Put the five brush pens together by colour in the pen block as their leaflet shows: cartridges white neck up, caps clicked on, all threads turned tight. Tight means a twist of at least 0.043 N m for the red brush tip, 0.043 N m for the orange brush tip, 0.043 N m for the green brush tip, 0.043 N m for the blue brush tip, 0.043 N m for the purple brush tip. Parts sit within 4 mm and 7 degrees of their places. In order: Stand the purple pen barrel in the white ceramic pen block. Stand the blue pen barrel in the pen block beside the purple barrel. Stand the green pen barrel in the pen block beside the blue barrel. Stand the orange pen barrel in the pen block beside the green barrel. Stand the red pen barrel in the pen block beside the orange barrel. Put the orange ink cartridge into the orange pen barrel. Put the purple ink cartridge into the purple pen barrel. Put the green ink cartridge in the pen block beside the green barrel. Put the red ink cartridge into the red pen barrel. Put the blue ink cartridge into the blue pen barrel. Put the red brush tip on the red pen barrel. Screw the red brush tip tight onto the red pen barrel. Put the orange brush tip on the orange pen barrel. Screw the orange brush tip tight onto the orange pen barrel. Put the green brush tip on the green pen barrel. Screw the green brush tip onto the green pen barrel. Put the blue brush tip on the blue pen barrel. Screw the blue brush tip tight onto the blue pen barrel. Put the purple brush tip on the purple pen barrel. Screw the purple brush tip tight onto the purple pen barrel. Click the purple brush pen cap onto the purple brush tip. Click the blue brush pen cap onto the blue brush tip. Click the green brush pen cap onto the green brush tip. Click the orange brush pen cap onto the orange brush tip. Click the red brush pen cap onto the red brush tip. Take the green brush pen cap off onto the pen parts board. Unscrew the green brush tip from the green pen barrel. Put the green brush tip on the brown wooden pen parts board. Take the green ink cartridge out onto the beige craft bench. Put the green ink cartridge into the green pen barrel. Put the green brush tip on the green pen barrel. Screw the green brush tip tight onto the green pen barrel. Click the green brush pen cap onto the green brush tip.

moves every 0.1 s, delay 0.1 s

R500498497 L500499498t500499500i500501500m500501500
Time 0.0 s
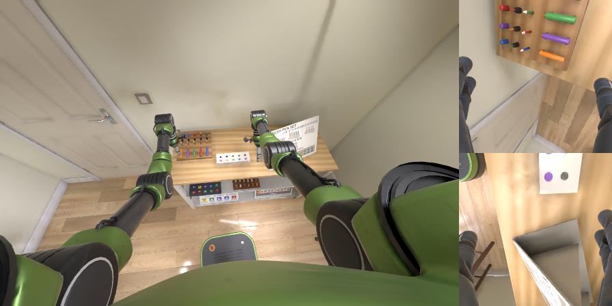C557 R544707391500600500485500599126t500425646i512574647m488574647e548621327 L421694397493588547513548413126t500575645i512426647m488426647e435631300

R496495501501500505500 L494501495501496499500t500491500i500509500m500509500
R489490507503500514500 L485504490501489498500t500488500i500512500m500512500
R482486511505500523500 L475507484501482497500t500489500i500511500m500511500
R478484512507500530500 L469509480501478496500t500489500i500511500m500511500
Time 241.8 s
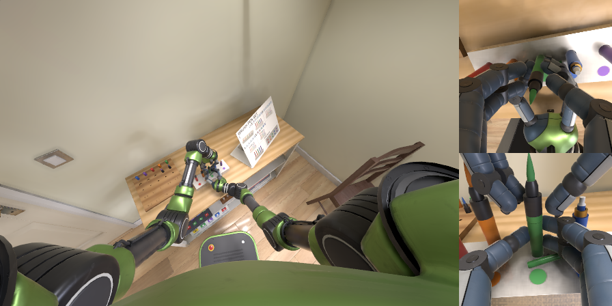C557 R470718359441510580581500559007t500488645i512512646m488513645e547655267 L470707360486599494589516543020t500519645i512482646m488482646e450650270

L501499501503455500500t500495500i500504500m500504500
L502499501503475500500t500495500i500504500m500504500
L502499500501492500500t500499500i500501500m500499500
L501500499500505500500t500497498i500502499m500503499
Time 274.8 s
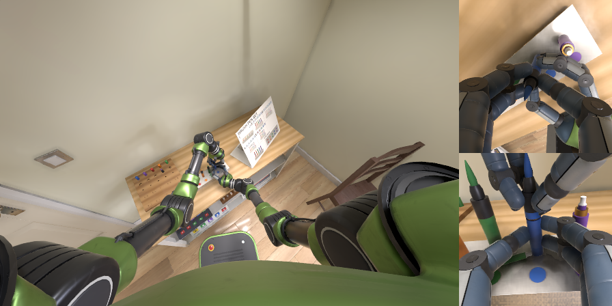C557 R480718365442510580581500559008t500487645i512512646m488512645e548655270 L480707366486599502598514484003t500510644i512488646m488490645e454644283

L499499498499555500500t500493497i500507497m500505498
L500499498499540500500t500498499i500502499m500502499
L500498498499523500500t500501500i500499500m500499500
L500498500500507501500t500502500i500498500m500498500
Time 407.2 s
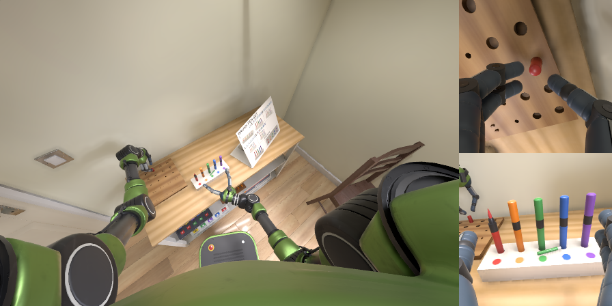C557 R483701339441500581581500559126t500425645i512574647m488574647e562654239 L375718367501600492490508599026t500522645i512479646m488479646e419642281

L501518500500500501500
L501515499
L500510499t500497500i500503500m500503500
L500505499i500504500m500504500
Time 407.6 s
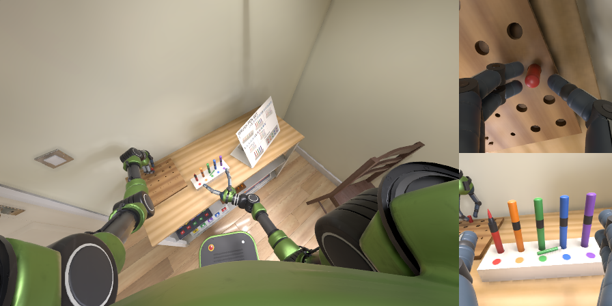C557 R483701339441500581581500559126t500425645i512574647m488574647e562654239 L375724367500600492490508599026t500522645i512479646m488479646e418640283

Lt500497500i500504500m500504500
Lt500496500i500504500m500504500
Li500504500m500504500
Lt500497500i500504500m500504500
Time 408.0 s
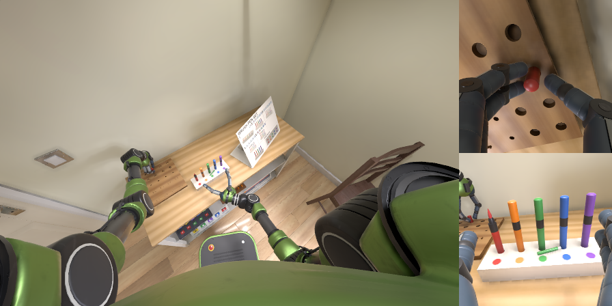C557 R483701339441500581581500559126t500425645i512574647m488574647e562654239 L375725367500600492490508599018t500518645i512484646m488483646e418640284

Lt500497500i500504500m500504500
Lt500497500i500504500m500504500
Lt500497500i500504500m500504500
L501499499t500496500i500504500m500504500
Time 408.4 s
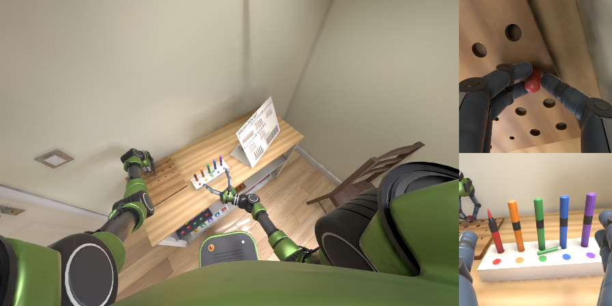C557 R483701339441500581581500559126t500425645i512574647m488574647e562654239 L375725367500600492490508599009t500514645i512488646m488488646e418640284

Lt500501500i500499500m500505500
Lt500497499i500503499m500503499
Lt500490496i500508497m500507497
Lt500487495i500510496m500508496
L501498499t500489495
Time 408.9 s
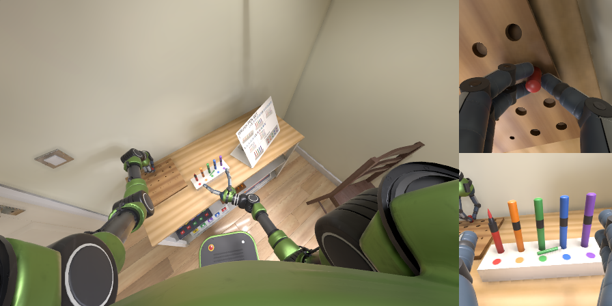C557 R483701339441500581581500559126t500425645i512574647m488574647e562654239 L375725367500600492490508599007t500514645i512489647m488490647e418640284

L501491499t500489495i500510496m500509496
L502483499
L504473499t500490496
L510467497500502500500
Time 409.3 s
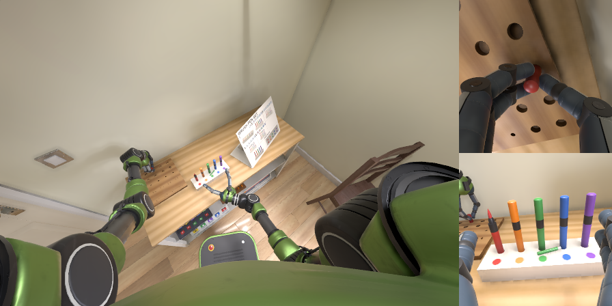C557 R483701339441500581581500559126t500425645i512574647m488574647e562654239 L375723367500600492490508599003t500511644i512490646m488491646e419641283

L522464493500507500500
L534465490499514500500t500488495i500511495m500510495
L546468487499522500500t500487494i500513495m500512495
L553470486499529501500t500485493i500514494m500513494
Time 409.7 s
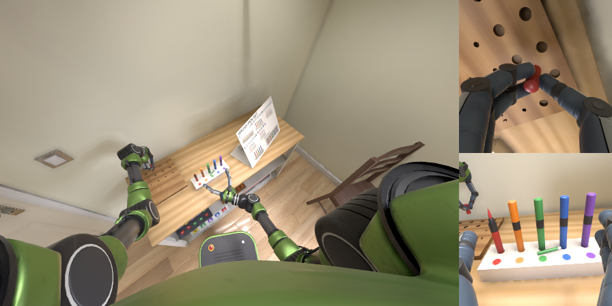C557 R483701339441500581581500559126t500425645i512574647m488574647e562654239 L382711366499600492498508600003t500511644i512491646m488491646e424645277

L555474486498533501500
L555476486498535501500
L553479486498536500500
L551481486498537500500
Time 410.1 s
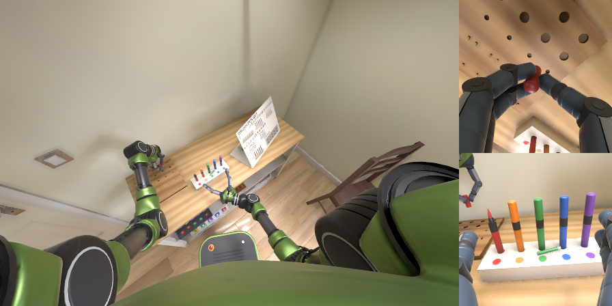C557 R483701339441500581581500559126t500425645i512574647m488574647e562655239 L400701361494600492535510593002t500511644i512492646m488491646e431650270

L550482486498537500500
L550482487498537500500
L553482486498536500500
L554482486498536500500
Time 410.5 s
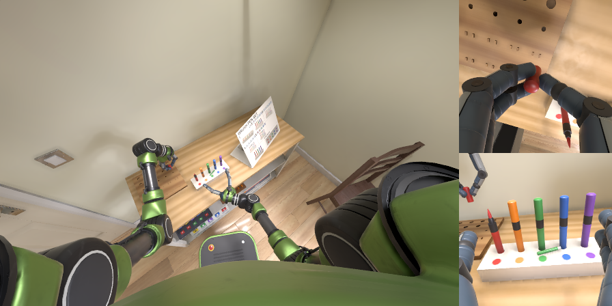C557 R483701339441500581581500559126t500425645i512574647m488574647e562655239 L418694356489599494573512568002t500511644i512492646m488491646e436652266

L556484485499534500500
L556487485499532500500
L551493486499526500500
L544498488498520500500
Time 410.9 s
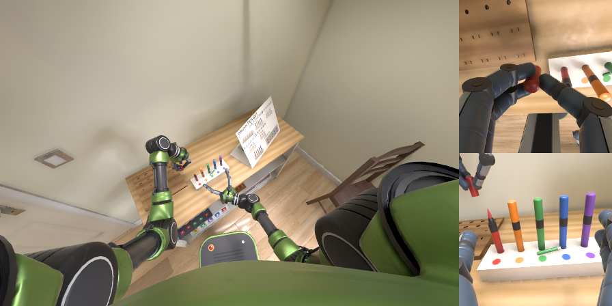C557 R483701339441500581581500559126t500425645i512574647m488574647e561654239 L438688351486599498594514531002t500511644i512492646m488491646e441653264

L534505490498513499500
L524508493499508499500t500488494i500511495m500511495
L514507496500504499500t500491496i500508496m500509496
L506503498
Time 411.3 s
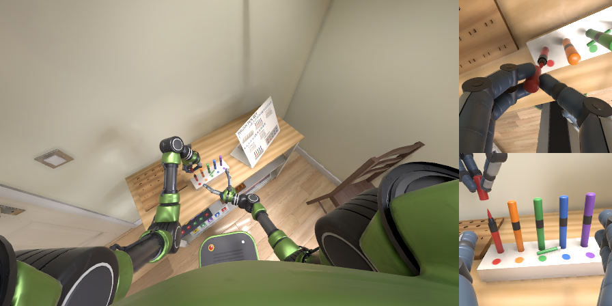C557 R483701339441500581581500559126t500425645i512574647m488574647e561655239 L451689347486599499598514512002t500511644i512492646m488491646e444653262

hold
hold
hold
hold
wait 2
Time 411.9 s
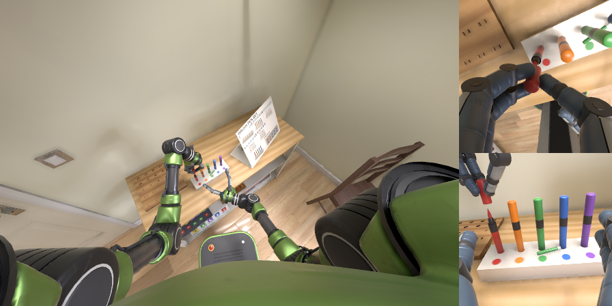C557 R483701339441500581581500559126t500425645i512574647m488574647e561655239 L453690347486599499599514510003t500511644i512491646m488491646e444653262

L499500499
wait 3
L499502498
L498506497
L497508497
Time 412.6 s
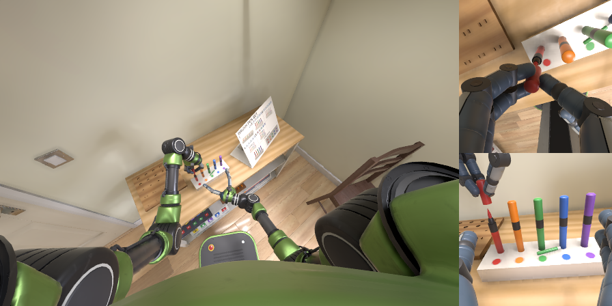C557 R483701339441500581581500559126t500425645i512574647m488574647e561655239 L453690347486599499599514510003t500511644i512491646m488491646e444653262

L498509498500500499500
L499509499
L500510499500500498500
L500510499
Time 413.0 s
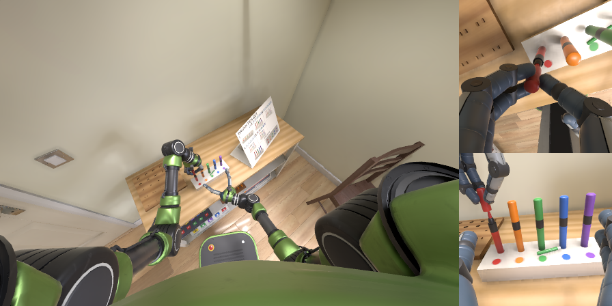C557 R483701339441500581581500559126t500425645i512574647m488574647e561655239 L452694347487599499599513510003t500511644i512491646m488491646e444653261

L500509499
L500508499499500499500
L500508499
L500508499
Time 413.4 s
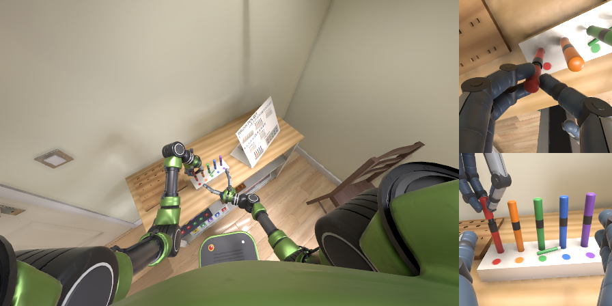C557 R483701339441500581581500559126t500425645i512574647m488574647e561655239 L452697346489599499599511510003t500511644i512491646m488491646e444654260

L500507499
L500507499
L500506499
L500507499t500489496i500510496m500510496
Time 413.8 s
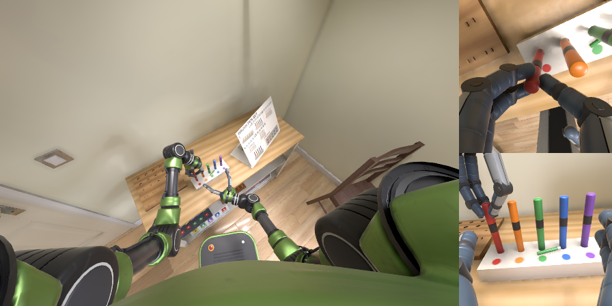C557 R483701339441500581581500559126t500425645i512574647m488574647e561655239 L452700347489599498599511510003t500511644i512492646m488491646e444654260

L499507499t500487495i500511496m500511495
L499506498500500500500t500486494i500512495m500513495
L499506498
Li500512495
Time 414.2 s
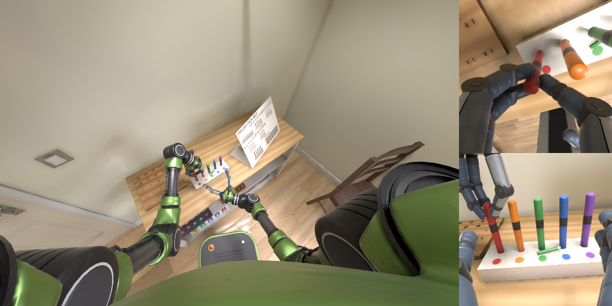C556 R483701340441500581581500559126t500425645i512574647m488574647e561655239 L451701347489599499599511510002t500511644i512492645m488491645e444654261

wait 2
L500503498
L500500498t500490496i500509496m500510496
Lt500496499i500503499m500503499
Lt500501500i500499500m500499500
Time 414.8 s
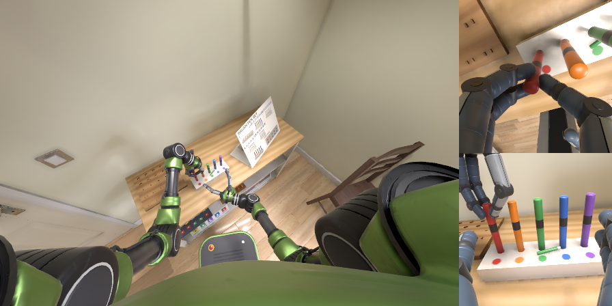C556 R483701340441500581581500559126t500425645i512574647m488574647e561655239 L452700347489599499599511510002t500511644i512492645m488491646e444654261

L499501498t500502500i500498500m500498500
Lt500503500i500497500m500497500
Lt500504500i500496500m500496500
Lt500508501i500490501m500491501
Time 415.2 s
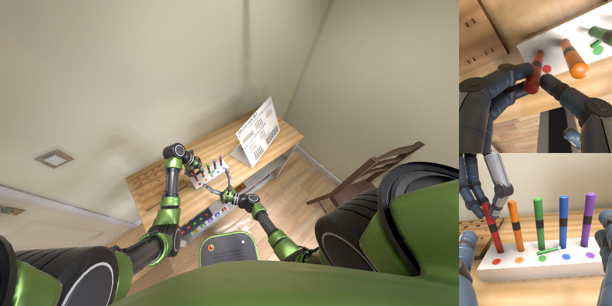C557 R483701339441500581581500559126t500425645i512574647m488574647e561655239 L451700347489599499599511510006t500513644i512490646m488489646e444654260

Li500490501m500490501
Lt500504501i500494501m500494501
Lm500498500
L501497499t500505500i500496500m500496500
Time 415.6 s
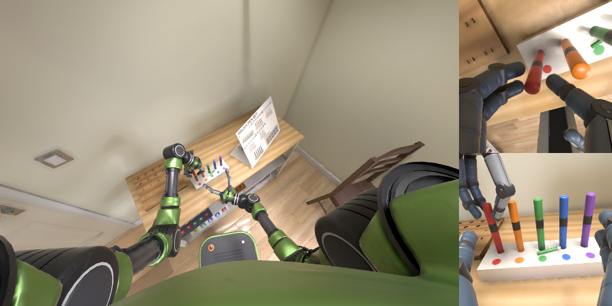C557 R483701339441500581581500559126t500425645i512574647m488574647e561655239 L451701347489599498599511510023t500521645i512480646m488480647e444654260

L501490499t500508500i500492500m500492500
L501480499m500493500
L505469499
L511462498
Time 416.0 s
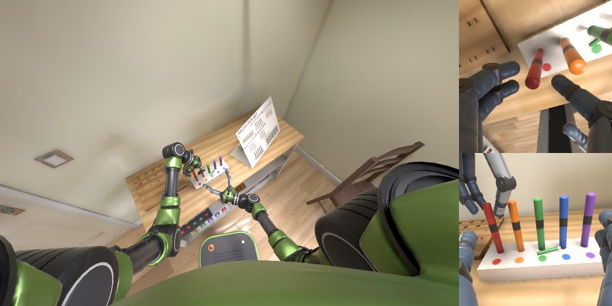C557 R483701339441500581581500559126t500425645i512574647m488574647e561655239 L452698346489599498599511510036t500527645i512474647m488474647e444654260

L522463496
L531469494
L532477494
L527483495
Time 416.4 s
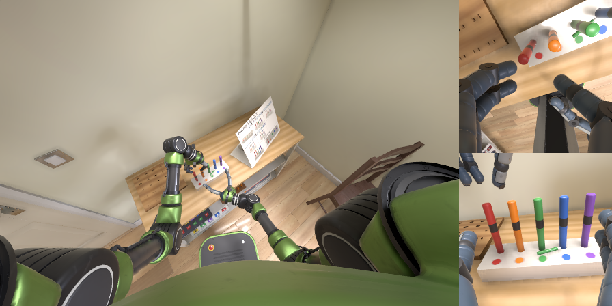C557 R483701339441500581581500559126t500425645i512574647m488574647e561655239 L458685346489599499599511510039t500529645i512472647m488472647e445653262

L516490497
L507496498
hold
hold
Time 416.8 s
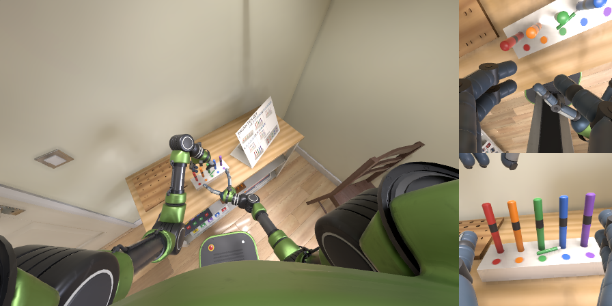C557 R483701339441500581581500559126t500425645i512574647m488574647e561655239 L465681345489599499599511510039t500529645i512472647m488472647e447653263

hold
hold
R497505504t500509500i500491500m500492500 L503502509500503500500t500495500i500505500m500505500
R494512509t500512500i500488500m500488500 L506505520500507499500
R489519516498500498500t500511500i500489500m500489500 L510509532500513499500i500505500m500505500
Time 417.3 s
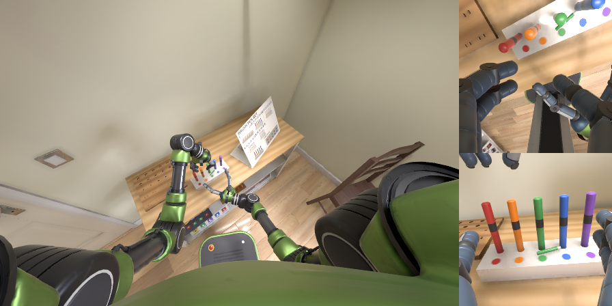C556 R483702340441500581581500559121t500430646i512569647m488569647e561655240 L466681346489599499599511508035t500526645i512474647m488474647e447653264

R487523520496500496500t500511499i500490499m500490499 L511514537500517498500i500502500m500502500
R486525522494500496500t500511500i500489500m500489500 L510519531501517498500t500493498i500506498m500506498
R486525521494500496500t500511500i500489500m500489500 L506522520501514498500t500497499i500503499m500503499
R487522518496500497500t500512500i500488500m500488500 L503516508t500492497i500507498m500507498
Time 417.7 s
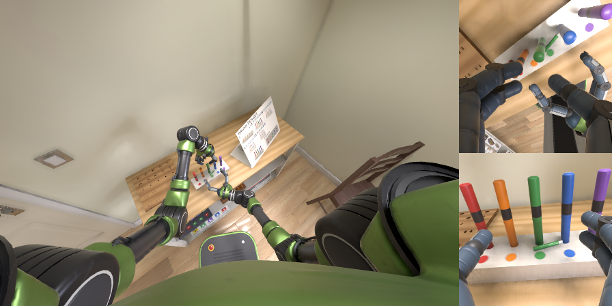C557 R478711347441506581581500559093t500445646i512555647m488555647e557656249 L470687358491600500599509489024t500521644i512479646m488480646e448648275

R490517513t500512500i500489500m500489500 Lt500499500i500501500m500500501
R494510508499500499500t500512500i500488500m500488500 Lt500503502i500498501m500498501
Rt500512500i500488500m500488500
Rt500512500i500488500m500488500
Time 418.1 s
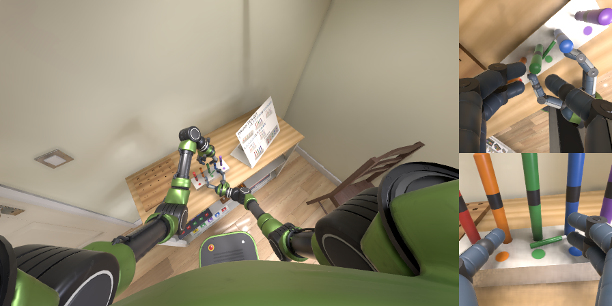C557 R475717352441509581581500559068t500457646i512543647m488543647e552656258 L470690360492600501598508484020t500519644i512481646m488481646e449648277

R500500499t500512500i500488500m500488500
Rt500512500i500488500m500488500
Rt500511500i500488500m500488500
Rt500504499i500496499m500496499
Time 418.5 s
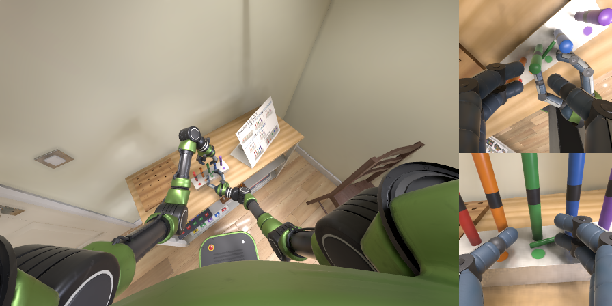C557 R475717352441510580581500559035t500474646i512526647m488526647e552656259 L470690360492600501598508484025t500522646i512479646m488480646e449648277

Rt500512496i500490497m500490497
R499500501t500503499i500498499m500498499 L500503499
R496500506499500499500t500510497i500492498m500492498 L500510500
R492501511t500497502i500502502m500502502 L500516500
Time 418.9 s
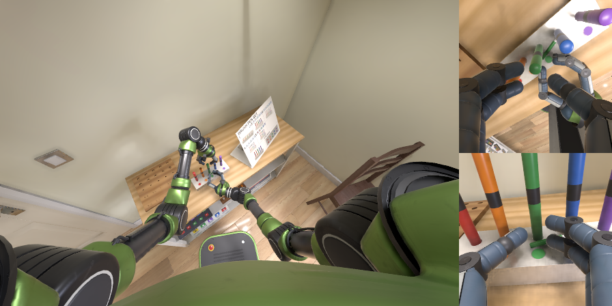C557 R475717353441510581581500559019t500482644i512519645m488519645e551656259 L470691360492600501598508484025t500522646i512479646m488480646e449648277

R490501513t500502500i500498500m500498500 L500519500
R491501512t500495502i500502501m500502501 L500518499
R493500509i500501501m500501501 L501514499
R495500506 L501509499
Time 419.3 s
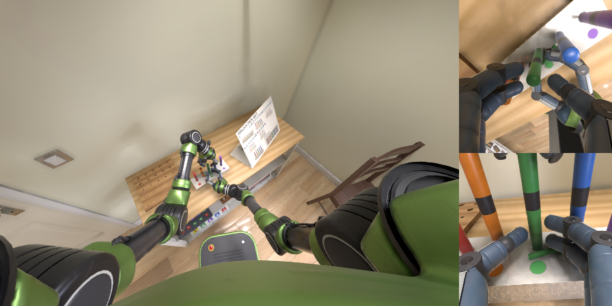C557 R471718357442511580581500559019t500482645i512518646m488518646e549655264 L470698360492600501598508484025t500522646i512479646m488480646e449648276

R497500502
hold
hold
Rt500504501i500494500m500494500 Lt500495500i500504500m500504500
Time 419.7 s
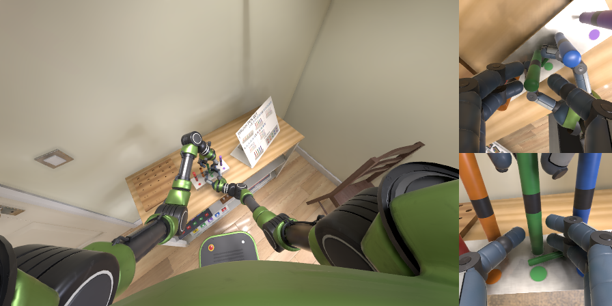C557 R470718359442511580581500559022t500480645i512519647m488519647e548655266 L470699360492600501598508484025t500522646i512479646m488480646e449648276

hold
Rt500505500i500494500m500494500 Lt500494500i500504500m500504500
Rt500506500i500494500m500494500 Lt500494500i500504500m500504500
Rt500502500i500494500m500494500 Lt500494500i500504500m500504500
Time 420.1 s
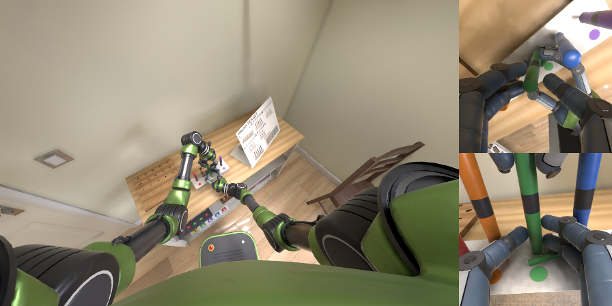C557 R470718359442511580581500559013t500484646i512514647m488514647e548655266 L470699360492600501598508484016t500516646i512483646m488483646e449648276

Rt500508496i500494497m500494497 Lt500494500i500504500m500504500
Rt500517491i500486493m500487493 Lt500494500i500504500m500505500
Rt500525486i500480490m500480490 Lt500499500i500504500m500499500
Rt500525487i500480490m500480490 Li500505500
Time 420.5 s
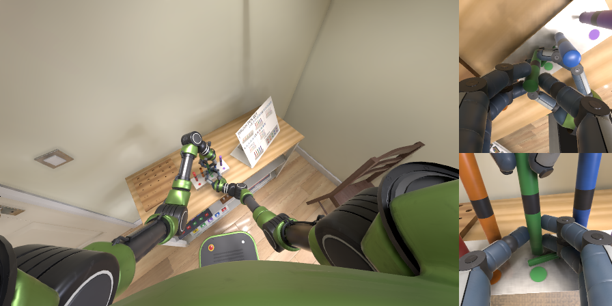C557 R470718359442511580581500559009t500487645i512512647m488512647e547655266 L470699360492600501598508484007t500511646i512487647m488486647e449648276

Rt500523488 Lt500495498i500501499m500503499
Ri500479490 Lt500488495i500505498m500509497
Lt500484493i500507497m500512496
Ri500480490 Li500508497m500512496
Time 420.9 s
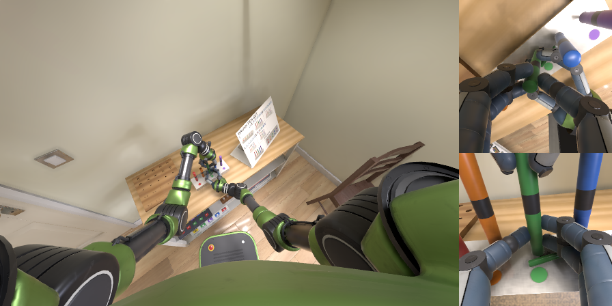C557 R470718359442511580581500559008t500487644i512512647m488512647e548655266 L470699360492600501598508484004t500509646i512489646m488486647e449648276

hold
L499498499i500507497m500514495
L500497499
L500496499
L500495499t500485493i500507497m500515494
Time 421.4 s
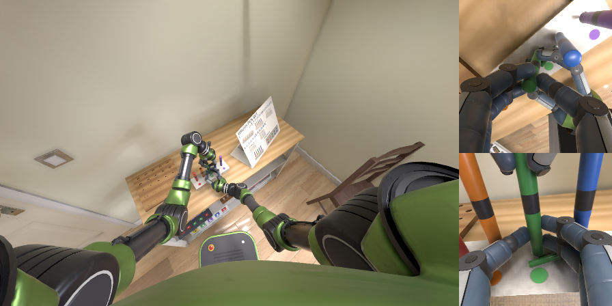C557 R470718359442511580581500559008t500487644i512512646m488512646e548655266 L470699360492600501598508484003t500508645i512491646m488486647e449648276

L500495499t500484492i500509496m500516493
L500494499t500483491m500517493
L500494499
L500493499
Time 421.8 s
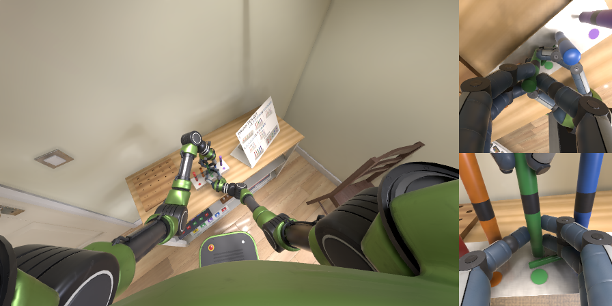C557 R470718359441511580581500559008t500487644i512512646m488512646e548655266 L470698360492600501598508484002t500508645i512491646m488486647e449648276

L500493500
L500493500
L500493500
hold
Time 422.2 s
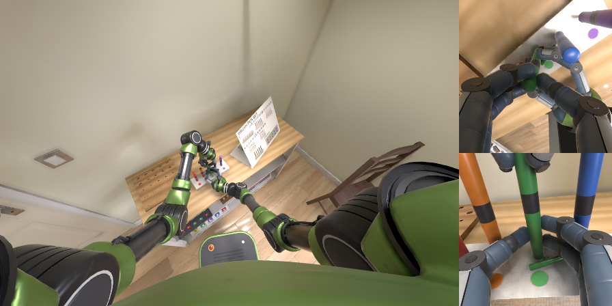C557 R470717359441510580581500559008t500487644i512512646m488512646e548655266 L470697360492600501598508484002t500508645i512492646m488486647e449648276

hold
hold
L500494499
L500493499
L500492499m500518492
